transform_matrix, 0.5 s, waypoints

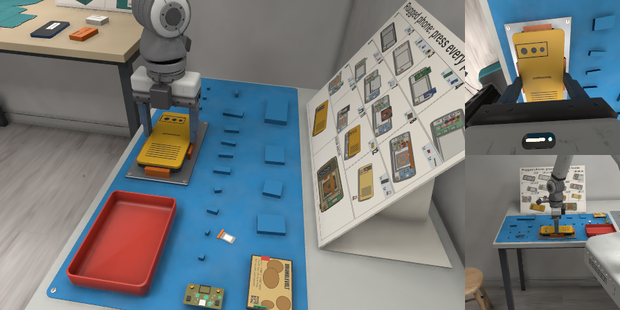R 493 206 39, -1 0 -100, 95 -31 0, 79. Camera 502 -311 407, 17 75 -64, 98 -18 5
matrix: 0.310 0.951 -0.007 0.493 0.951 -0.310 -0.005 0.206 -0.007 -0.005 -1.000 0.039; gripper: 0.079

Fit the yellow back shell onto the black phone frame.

matrix: 0.310 0.951 -0.006 0.493 0.951 -0.311 -0.005 0.205 -0.006 -0.004 -1.000 0.032; gripper: 0.069
